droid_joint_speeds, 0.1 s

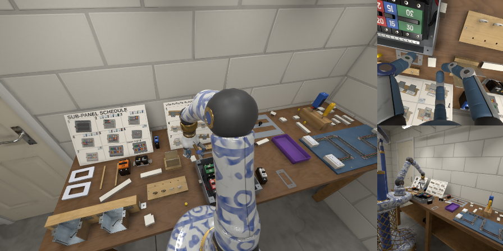R joints 2 21 5 113 -6 47 -65, 467 5 1005, -2 -4 -100, 32 95 -5, 40, tips 0 -60 147, 10 6 146, -10 6 147. Torso joints 593. Base. Camera 21 130 1624, 72 -18 -67, -25 -97 0

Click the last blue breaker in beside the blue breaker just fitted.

[-0.02, 0.13, 0.15, -0.22, -0.11, 0.09, -0.45, 0.72, 0.000, 0.000, 0.000, 0.000, 0.000, 0.000, 0.000, 0.000, 0.000, 0.000, 0.000, 0.000, 0.00]
